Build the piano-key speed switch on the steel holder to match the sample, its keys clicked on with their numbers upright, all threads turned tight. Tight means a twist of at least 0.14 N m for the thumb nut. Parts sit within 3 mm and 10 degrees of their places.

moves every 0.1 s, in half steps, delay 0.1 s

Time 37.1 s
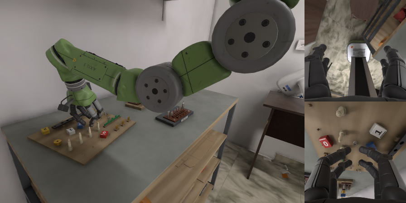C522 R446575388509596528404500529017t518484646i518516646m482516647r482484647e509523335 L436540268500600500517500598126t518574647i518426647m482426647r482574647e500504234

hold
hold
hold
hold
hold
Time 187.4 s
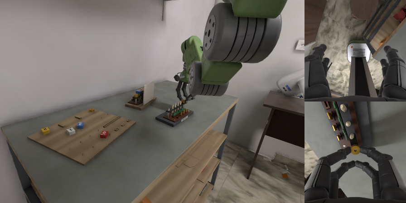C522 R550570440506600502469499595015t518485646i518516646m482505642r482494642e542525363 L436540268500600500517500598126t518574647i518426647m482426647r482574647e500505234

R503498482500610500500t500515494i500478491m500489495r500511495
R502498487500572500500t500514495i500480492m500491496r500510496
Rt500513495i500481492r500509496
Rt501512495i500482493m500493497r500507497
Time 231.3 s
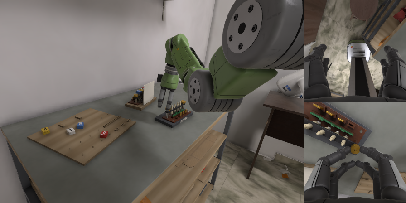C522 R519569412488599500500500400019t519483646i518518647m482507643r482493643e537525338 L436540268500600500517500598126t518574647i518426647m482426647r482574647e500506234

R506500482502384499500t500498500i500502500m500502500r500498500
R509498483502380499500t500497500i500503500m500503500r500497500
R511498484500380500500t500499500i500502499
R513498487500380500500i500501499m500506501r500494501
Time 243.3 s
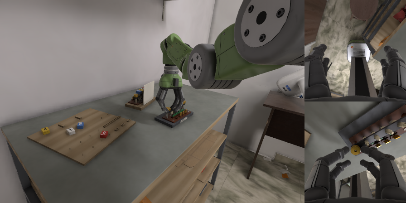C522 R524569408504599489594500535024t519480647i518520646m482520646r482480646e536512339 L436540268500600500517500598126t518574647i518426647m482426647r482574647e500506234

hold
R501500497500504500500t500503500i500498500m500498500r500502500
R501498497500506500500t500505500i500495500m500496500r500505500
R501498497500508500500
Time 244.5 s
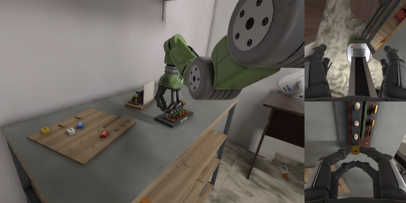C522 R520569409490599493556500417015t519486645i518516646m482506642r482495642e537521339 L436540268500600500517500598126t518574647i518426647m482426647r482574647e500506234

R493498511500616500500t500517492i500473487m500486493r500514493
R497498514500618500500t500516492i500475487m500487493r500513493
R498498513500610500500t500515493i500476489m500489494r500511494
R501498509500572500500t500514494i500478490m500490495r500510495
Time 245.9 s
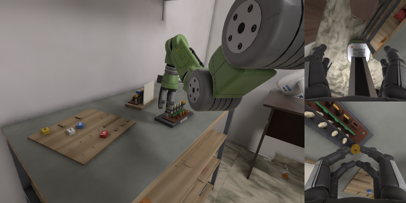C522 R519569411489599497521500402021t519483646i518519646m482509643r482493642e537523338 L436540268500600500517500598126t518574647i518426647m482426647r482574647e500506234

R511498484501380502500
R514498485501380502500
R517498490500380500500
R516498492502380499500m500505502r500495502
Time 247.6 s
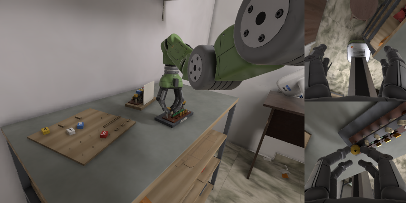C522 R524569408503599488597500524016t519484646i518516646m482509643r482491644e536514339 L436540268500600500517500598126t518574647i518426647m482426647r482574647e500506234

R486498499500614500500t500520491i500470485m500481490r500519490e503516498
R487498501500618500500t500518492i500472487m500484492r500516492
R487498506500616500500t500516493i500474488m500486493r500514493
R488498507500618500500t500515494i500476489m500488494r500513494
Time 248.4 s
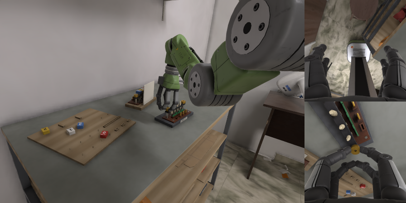C522 R519569411488599498518500402015t519485646i518516646m482506643r482494643e537524338 L436540268500600500517500598126t518574647i518426647m482426647r482574647e500506234

R500498507500572500500i500484494m500495498r500505498
Rt500508497i500486495m500496499r500504499
R499498498500504500500t500508497i500488495m500498499r500502499
R499498498t500507497i500488496m500498499
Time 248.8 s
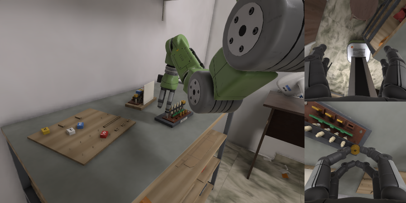C522 R519569413489599503476500403016t518485646i518516646m482506643r482494643e537526337 L436540268500600500517500598126t518574647i518426647m482426647r482574647e500506234

Rt500505498i500492497m500499499r500501499
R499498498501494502500t500502499i500497499m500499500r500501500
R498498497501484502500t500499500i500501500m500501500r500500501
R499498491500446500500i500501500r500499500
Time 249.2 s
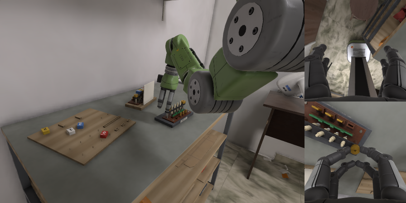C522 R519569413488599503479500402018t519483646i518517646m482507644r482493644e537526337 L436540268500600500517500598126t518574647i518426647m482426647r482574647e500506234

R501498486500406500500t500498500i500502500m500502500r500498500
R504500484500386500500t500498500i500502500m500502500r500497500
R509500483502380499500t500497500i500503500m500503500r500496500
R511498484502380499500t500499500
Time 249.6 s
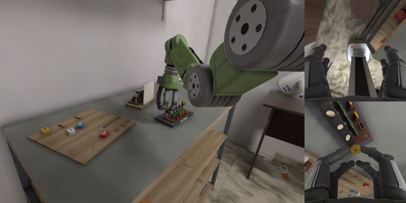C522 R519569410490599494551500414023t519481646i518520647m482509644r482490644e537521338 L436540268500600500517500598126t518574647i518426647m482426647r482574647e500506234

R514498485500380500500m500502500
R516498488500380500500i500499500m500507502r500494502
R516498492500380500500t500499500i500499500m500508502r500493502
R517498497500380500500m500508502r500493502
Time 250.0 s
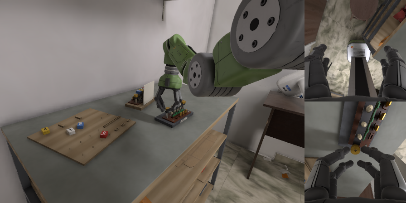C522 R522569407498599488598500481024t519480646i518520647m482515645r482485645e536515339 L436540268500600500517500598126t518574647i518426647m482426647r482574647e500506234

R516498500500388500500m500505502r500495501
R511498498500428500500r500497501
hold
R503498498
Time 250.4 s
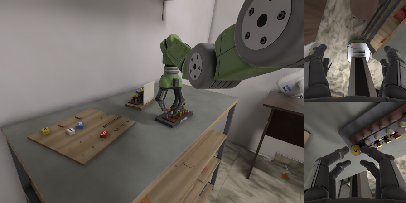C522 R524569408504599489594500534025t519479646i518520647m482520647r482480646e536512339 L436540268500600500517500598126t518574647i518426647m482426647r482574647e500506234

hold
Rt500502500i500497500m500497500r500503500
R502498499500502500500t500504500i500495500m500495500r500505500
R502498499500506500500t500504500
R501498497500510500500t499500500i500498500m500498500r500501500
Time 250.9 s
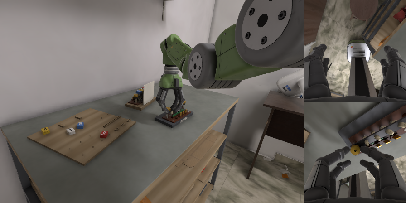C522 R525569408504599488595500532020t519482647i518518647m482516647r482484647e536512339 L436540268500600500517500598126t518574647i518426647m482426647r482574647e500506234

R501498497500516500500t500507497i500488495m500489495r500510495
R493498497501552502500t500514494i500478490m500479490r500520491
R489498497501592502500t500519491i500472486m500475487r500525487
R486498499500614500500t500519491i500472485m500481490r500519490
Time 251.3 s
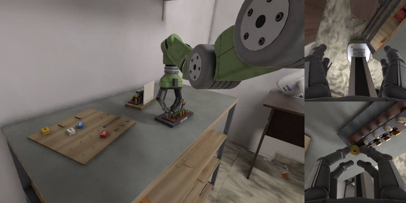C522 R523569408499599488600500497015t518484646i518515646m482505642r482494642e536515339 L436540268500600500517500598126t518574647i518426647m482426647r482574647e500506234

R484496500500616500500t500519491i500471485m500482490r500518490
R486496504500616500500
R487496506501618502500
R489496509500618500500
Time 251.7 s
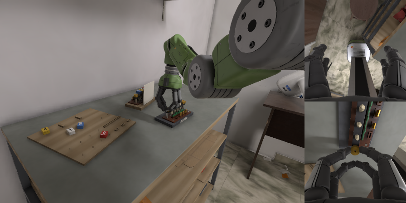C522 R521569409492599491572500431014t518485645i518515646m482505642r482494642e537520339 L436540268500600500518500598126t518574647i518426647m482426647r482574647e500506234

R491496512500618500500
R494496513500618500500
R497496514501610502500
R496496509501570502500
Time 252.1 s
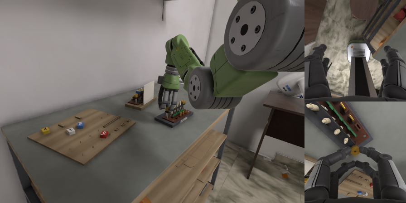C522 R519569412488599500497500400015t519485645i518515646m482505642r482494642e537526337 L436540268500600500517500598126t518574647i518426647m482426647r482574647e500506234

R498496504503528501500
R497496502502504499500
hold
hold
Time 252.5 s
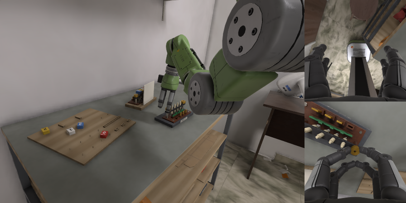C522 R519569413489599503475500403015t519485645i518515646m482505642r482494642e537527337 L436540268500600500517500598126t518574647i518426647m482426647r482574647e500506234

R496496500501494502500t500514494i500477489m500486493r500514493
R496496498501484502500t500505498i500492497m500495498r500505498
R496496493500446500500t500499500i500501500m500501500r500499500
R497498488502406499500i500501500m500501500r500499500
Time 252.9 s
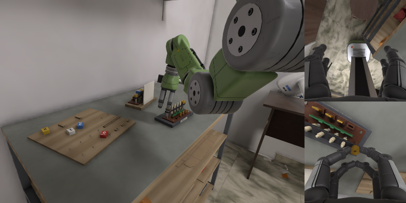C522 R519569412488599501490500400017t519483646i518517646m482506642r482493642e537526337 L436540268500600500517500598126t518574647i518426647m482426647r482574647e500506234

R501498483502382499500t500499500i500501500m500502500r500498500
R506498483500378500500t500498500i500501500
R511496484500380500500
R516498488500380500500
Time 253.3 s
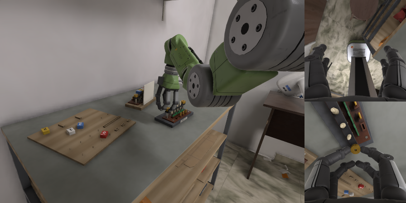C522 R519569409490599493560500420022t519482645i518520647m482508643r482492643e537520339 L436541268500600500517500598126t518574647i518426647m482426647r482574647e500506234

R517498490500380500500t500501500i500499499
R516498492500380500500t500500501m500507502r500494502
R517498497500380500500t500499501i500501500m500509503r500491503
R515498498500388500500m500509503r500491503
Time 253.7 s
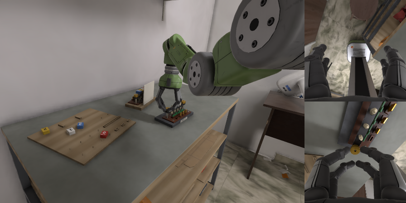C522 R523569408499599488600500492021t519482646i518519646m482511643r482489643e536514340 L436540268500600500517500598126t518574647i518426647m482426647r482574647e500506234

R511498498500428500500m500506502r500494502
Rm500504501r500496501
R503498498t499499500m500503501
R503498498501500502500
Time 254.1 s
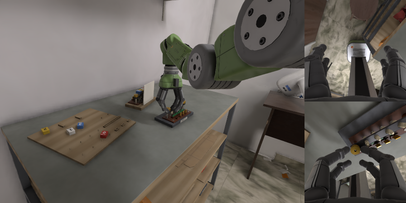C522 R525569408504599489594500534023t519481646i518520646m482518646r482482646e536513339 L436540268500600500517500598126t518574647i518426647m482426647r482574647e500506234

hold
Rm500501500r500499500
Rt500502500i500498500m500498500r500501500
R499498498502504499500t500504500i500496500m500495500r500504500
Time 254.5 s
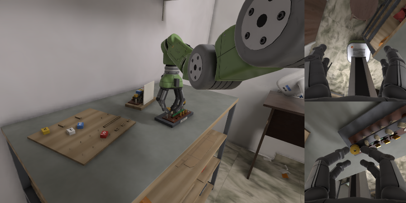C522 R525569408503599489594501534024t518480646i518520646m482520646r482480646e536513339 L436540268500600500517500598126t518574647i518426647m482426647r482574647e500506234

R499498498502506499500t500504500
R499498498500508500500t500503500i500496500m500497500
R499498498500516500500t500505498i500492497m500493497r500506498
R493500497500552500500t500513494i500480491m500482491r500517492
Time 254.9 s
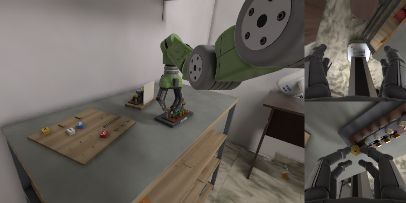C522 R524569408503599489596500528018t518484646i518517647m482514646r482485646e536513339 L436540268500600500517500598126t518574647i518426647m482426647r482574647e500506234

R488500496500592500500t500520490i500470484m500472485r500527486
R486498499500614500500m500478488r500522488
R485498502500616500500t501520490i500469484m500481490r500519490
R487498506501616502500
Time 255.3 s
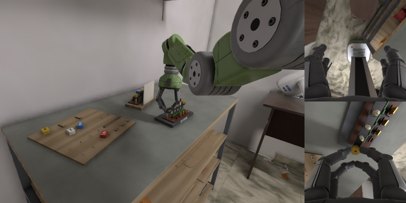C522 R521570408496599489590499457014t518486645i518516646m482504641r482494642e537518339 L436540268500600500517500598126t518574647i518426647m482426647r482574647e500506234

R488496507501618502500t501520491
R492496510501618502500t500519491i500469485m500482490
R493498511500618500500e502520492
R497498514500618500500t499518492i500472486m500484491r500517491
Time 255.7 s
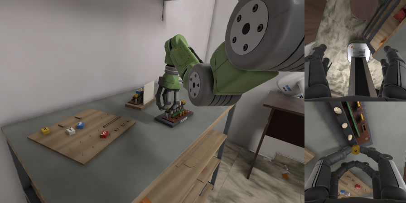C522 R519569411489599498518500402014t519486645i518516646m482504642r482494642e537523338 L436540268500600500517500598126t518574647i518426647m482426647r482574647e500506234

R498498513501610502500t500517492i500473487m500485492r500515492
R500496507501572502500t500516493i500474488m500487493r500514493
Rt500515494i500475489m500488494r500513494
R497498499500504500500i500476489
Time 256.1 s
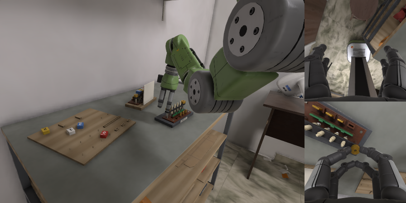C522 R519569413488599503476500403015t519485646i518516646m482504642r482494642e537526337 L436540268500600500517500598126t518574647i518426647m482426647r482574647e500506234

Rt500515494i500477490m500489495r500512495
Rt500514494i500479491m500491495r500510495
Rt500510496i500485494m500494497r500507497
R499498498500496500500t500503499i500495499m500498499r500502499
R498498497500484500500t500499500i500501500m500500499r500499500
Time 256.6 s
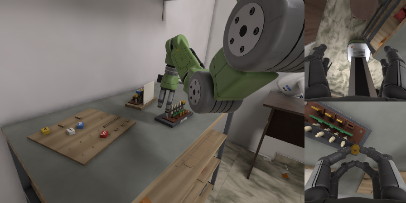C522 R519569413488599503476500403016t519485646i518516646m482505642r482493643e537526337 L436540268500600500517500598126t518574647i518426647m482426647r482574647e500506234

R499498491500446500500t500499500i500501500m500501500r500499500
R501500486500406500500t500498500i500501500m500501500r500498500
R504500484500384500500t500498500i500502500m500502500r500498500
R508498481500378500500t500497500i500502499m500502500r500498500
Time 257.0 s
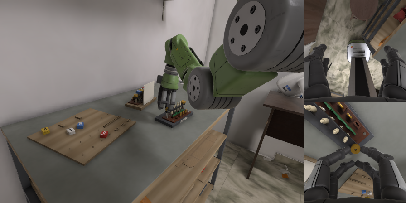C522 R519570410489599496531500405021t519482646i518519647m482507642r482491643e537523338 L436540268500600500517500598126t518574647i518426647m482426647r482574647e500506234

R511496484500380500500t500499500r500498500
R515498486500380500500
R515500491500380500500i500499500m500507502r500494502
R516500492500380500500t500499500i500499501m500508503r500494502
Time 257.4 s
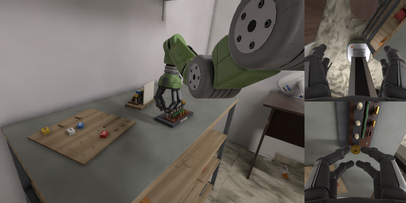C522 R522569408497599488596500471023t519481646i518520646m482511643r482487644e536517339 L436540268500600500517500598126t518574647i518426647m482426647r482574647e500506234

R516498495500380500500i500500501m500509503r500493503
R517498497500388500500m500507502r500495502
R512496500500428500500r500496501
R506498499500472500500m500503501
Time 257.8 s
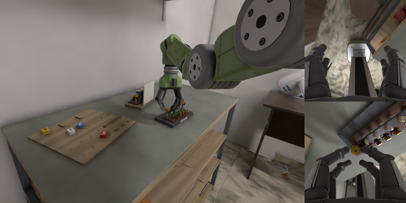C522 R524569408504599488594500534024t519480646i518520647m482519646r482481646e536512339 L436540268500600500517500598126t518574647i518426647m482426647r482574647e500506234

Rt499500500
hold
Rt500502500i500497500m500498500r500502500
R501498497501504502500t500505500i500495500m500495500r500504500
R501496497501508502500
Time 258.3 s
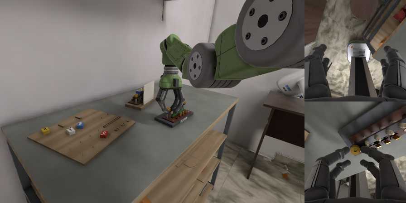C522 R524569408504599489594500533019t518483646i518518647m482517646r482482646e536512339 L436540268500600500517500598126t518574647i518426647m482426647r482574647e500506234

R501498497500508500500t500501500i500499500m500499500r500501500
R501498497500516500500t500507497i500487495m500489496r500511496
R495498496500552500500t500515492i500475488m500478489r500522490
R489498497500592500500t500521489i500469483m500472484r500527485
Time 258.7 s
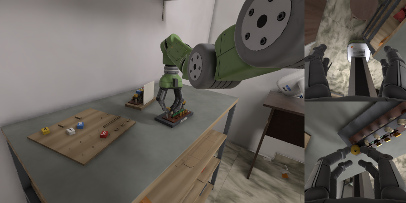C522 R524569408502599488599500517016t518484646i518516646m482507643r482492643e536513339 L436540268500600500517500598126t518574647i518426647m482426647r482574647e500506234

R486498499500614500500t500520490i500471484m500481489r500519489
R485496502501618502500t500521491i500469484m500481490r500519490
R487496506503616501500
R488496507500616500500i500468484
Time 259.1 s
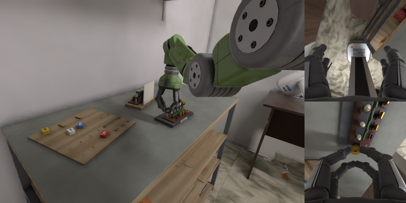C522 R521570408493599491580500439014t518485646i518516646m482505642r482494642e537519339 L436540268500600500517500598126t518574647i518426647m482426647r482574647e500506234

R490496511500618500500t500520491i500469485m500482491r500518491
R493498511500618500500t500517493i500472487m500486493r500515493
R496498512500618500500t500514494i500476489m500489495r500511495
R498498513501610502500t500511496i500480492m500493497r500507497
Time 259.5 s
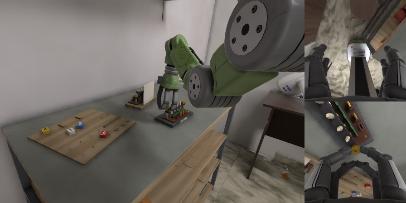C522 R519569412488599499508500400015t519485646i518516646m482505642r482494643e537525338 L436540268500600500517500598126t518574647i518426647m482426647r482574647e500506234

R500498507501572502500t500509496i500484493m500496498r500504498
Rt500507497i500487495m500499499r500501499
R499498498500504500500t500506497i500489496m500501500r500499500
Rt500506498i500490497m500501501r500499501
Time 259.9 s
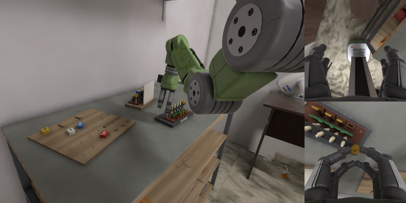C522 R519569413488599503476500403016t519484646i518516646m482507643r482492643e537527337 L436540268500600500517500598126t518574647i518426647m482426647r482574647e500506234

Rt500505498i500492497m500499500r500501500
R499498498500496500500t500502500i500497499m500499500r500501500
R498498497500484500500t500499500i500501500m500500499r500500499
R499498491500446500500t500499500m500501500r500499500
R501500486500406500500t500498500i500501500m500502500r500498500
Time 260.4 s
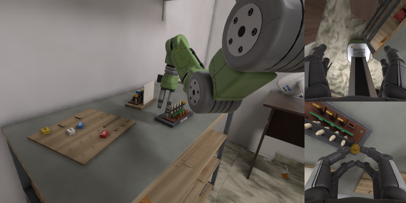C522 R518569412488599500501500400019t519483647i518518647m482507643r482492643e537526338 L436540268500600500517500598126t518574647i518426647m482426647r482574647e500506234

R506500482502384499500t500497500i500502500m500503500r500497500
R509498483502380499500i500503500m500503500r500497500
R511498484500380500500t500499500i500502499
R514498485500380500500i500501499
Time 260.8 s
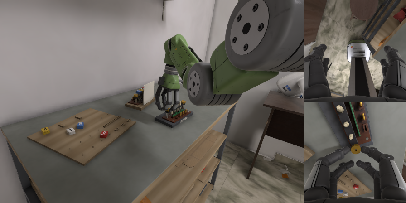C522 R520569409491599492568500427025t519480647i518521647m482510643r482489643e537520339 L436540268500600500517500598126t518574647i518426647m482426647r482574647e500506234

R516498488500382500500i500499500m500505502r500495502
R516498492500380500500t500499500i500499500m500507502r500493502
R517498497500380500500m500508502r500493502
R515498498500388500500t499499500m500506502r500495502
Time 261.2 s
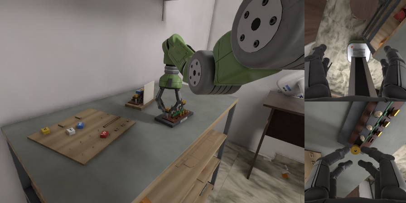C522 R523569408500599488600500503025t519480647i518520646m482516645r482483645e536514339 L436540268500600500517500598126t518574647i518426647m482426647r482574647e500506234

R512498500500428500500r500497501
Rm500502501r500498501
hold
Rm500501500
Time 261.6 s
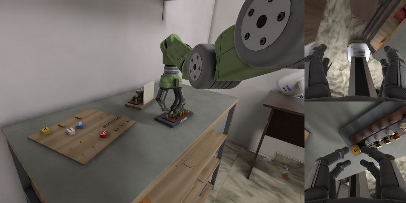C522 R525569408504599489594500534025t518479647i518520646m482520646r482480646e536513339 L436540268500600500517500598126t518574647i518426647m482426647r482574647e500506234

Rt500503500i500498500m500498500r500502500
Rt500505500i500495500m500495500r500505500
hold
Rt500505500i500495500m500495500r500505500
Rt501500500i500501500m500495500r500505500
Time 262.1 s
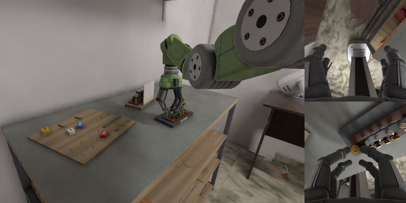C522 R524569408504599489594500534019t518483647i518518647m482515646r482485646e536513339 L436540268500600500517500598126t518574647i518426647m482426647r482574647e500506234

Rt500505498i500493498m500495498r500505498
Rt500514494i500479491m500483492r500517492
Rt500523489i500467483m500473484r500527484
R501498497502506499500t500525487i500465480m500473483r500527483
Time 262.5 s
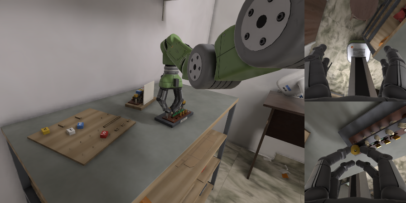C522 R524569408504599489594500534015t519485646i518516646m482505642r482495642e536513339 L436540268500600500517500598126t518574647i518426647m482426647r482574647e500506234

R497498495502544499500t500525487m500476485r500524485
R491498493500586500500i500466481m500476486r500523486
R488496496501610502500
R486496497501614502500
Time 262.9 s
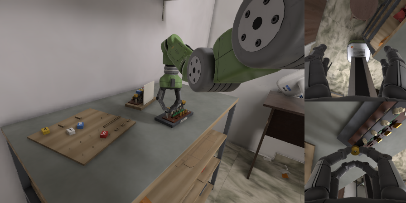C522 R522570408497599489597500476014t519486646i518515646m482505642r482495642e536516339 L436540268500600500517500598126t518574647i518426647m482426647r482574647e500506234

R486496499500614500500
R486496504498616501500
R487496506501616502500
R489496509501616502500
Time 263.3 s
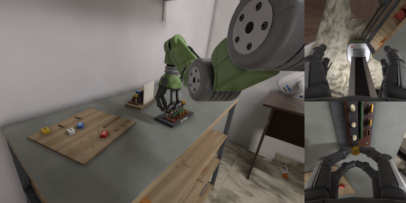C522 R520570410490599495549500413014t519486646i518515646m482505642r482495642e537521338 L436540268500600500518500598126t518574647i518426647m482426647r482574647e500506234

R492496510501614502500
R493496511501610502500
R494496509501586502500
R494496506501556502500
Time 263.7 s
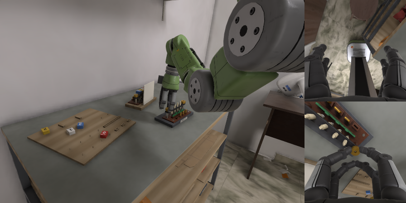C522 R520570412489599502489501401014t518486646i518516646m482505642r482495642e537526337 L436540268500600500517500598126t518574647i518426647m482426647r482574647e500506234

R495496503501528502500
R496496500500512500500
hold
R497496499
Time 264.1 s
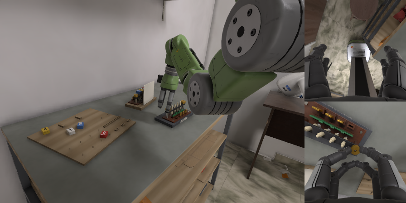C522 R519570413489599503476501403014t518486646i518516646m482505642r482495642e537527337 L436540268500600500517500598126t518574647i518426647m482426647r482574647e500506234

Rt500518492i501473487m500482490r500518490
Rt500506498i500490497m500493497r500507497
Rt500499500i500501500m500501500r500499500
Rt500499500m500501500r500499500
Rt500499500i500501500m500501500r500499500
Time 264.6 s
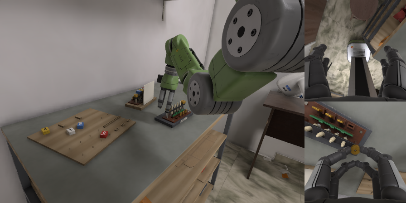C522 R519569413489599503476501403018t518484646i518518647m482507643r482493643e537527337 L436540268500600500517500598126t518574647i518426647m482426647r482574647e500506234

Rt500498500i500501500m500502500r500498500
Rt500497500i500503500m500503500r500497500
Rt500497499
Rt500499499m500504500r500496500
